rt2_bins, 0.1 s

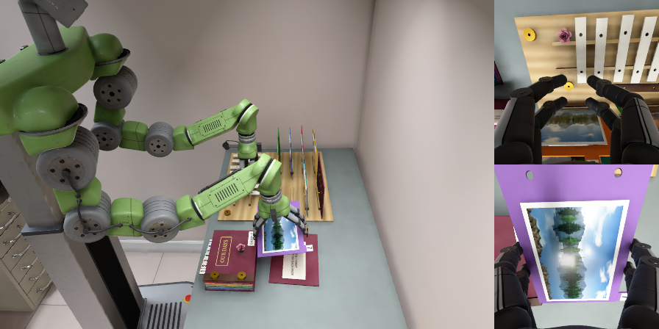R 550 -80 106, 15 8 -99, 99 -10 14, 126, tips 18 -76 144, 18 76 145, -18 76 145, -18 -77 145. L 474 201 124, -1 -1 -100, 20 98 -1, 27, tips 18 22 146, 18 -21 146, -18 -21 146, -18 21 146. Base. Camera 465 -847 904, 0 82 -57, 100 -5 -7

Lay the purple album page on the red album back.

0 126 129 122 124 134 123 10 128 128 128 128 128 128 128 128 128 128 128 128 125 132 117 129 128 131 201 128 128 128 128 128 128 128 128 128 128 128 128 128 128 128
